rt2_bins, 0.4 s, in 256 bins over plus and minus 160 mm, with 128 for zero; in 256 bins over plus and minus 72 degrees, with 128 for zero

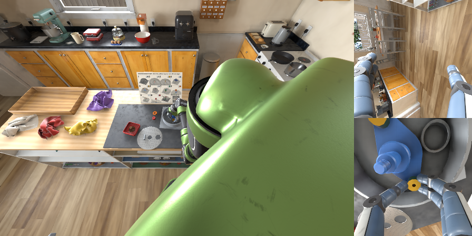R 431 -494 73, -2 0 -100, -97 -23 2, 16, tips 0 -17 145, 12 16 146, -12 16 146. L 408 408 267, 71 41 -57, -49 -28 -82, 126, tips 0 75 145, 12 -74 147, -12 -74 147. Base. Head -54 56. Camera 74 -58 922, 33 -45 -83, -81 -59 0

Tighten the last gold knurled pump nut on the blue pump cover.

0 130 127 129 128 127 84 254 128 131 127 128 126 127 128 126 127 128 128 128 128 128 128 0 128 128 128 128 128 128 128 128 128 128 128 128 128 128
